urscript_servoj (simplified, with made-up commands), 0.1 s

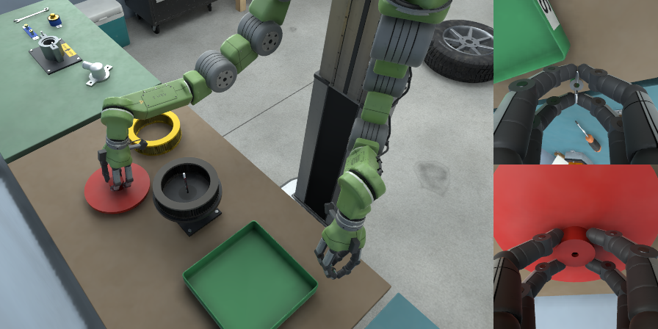R joints 4 20 35 42 151 97 60, 678 -238 46, 28 -2 -96, 5 100 0, 22, tips 19 -19 146, 18 19 146, -18 18 146, -18 -20 146. L joints 30 -25 49 99 130 134 76, 415 386 111, 26 14 -96, -88 43 -17, 0, tips 19 8 145, 18 -5 145, -18 -6 145, -18 7 146. Torso joints 782. Base. Camera 828 555 983, -41 -49 -77, -77 64 0
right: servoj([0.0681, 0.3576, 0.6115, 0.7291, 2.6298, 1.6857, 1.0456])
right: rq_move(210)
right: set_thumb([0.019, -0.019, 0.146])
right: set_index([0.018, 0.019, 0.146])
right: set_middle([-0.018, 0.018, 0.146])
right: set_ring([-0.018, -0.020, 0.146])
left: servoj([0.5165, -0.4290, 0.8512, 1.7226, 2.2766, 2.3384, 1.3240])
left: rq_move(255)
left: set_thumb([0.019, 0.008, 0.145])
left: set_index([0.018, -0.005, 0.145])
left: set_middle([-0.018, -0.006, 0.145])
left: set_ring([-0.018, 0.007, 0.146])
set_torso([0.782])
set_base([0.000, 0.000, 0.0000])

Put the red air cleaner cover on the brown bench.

right: servoj([0.0649, 0.3608, 0.5756, 0.7276, 2.6515, 1.6328, 1.0761])
right: rq_move(240)
right: set_thumb([0.017, -0.002, 0.139])
right: set_index([0.019, -0.007, 0.135])
right: set_middle([-0.017, -0.005, 0.136])
right: set_ring([-0.017, 0.004, 0.135])
left: set_thumb([0.019, -0.015, 0.131])
left: set_index([0.018, 0.026, 0.124])
left: set_middle([-0.018, 0.028, 0.122])
left: set_ring([-0.018, -0.026, 0.124])
